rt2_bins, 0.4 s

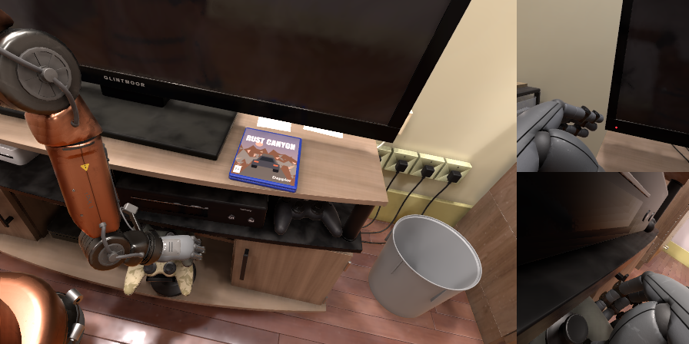R 68 -536 302, 31 -27 -91, -36 -92 14, 30, tips 12 16 104, 17 60 105, 3 59 105, -11 55 102. L 450 112 684, 13 -89 -44, -97 -1 -26, 81, tips 13 10 103, 18 -89 104, 3 -89 105, -11 -90 102. Camera -318 -450 934, 61 -40 -68, -44 -89 12

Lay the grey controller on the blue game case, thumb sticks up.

0 127 129 131 129 130 128 206 128 128 128 128 128 128 128 128 128 128 128 128 128 128 128 128 128 128 0 128 128 128 128 128 128 128 128 128 128 128 128
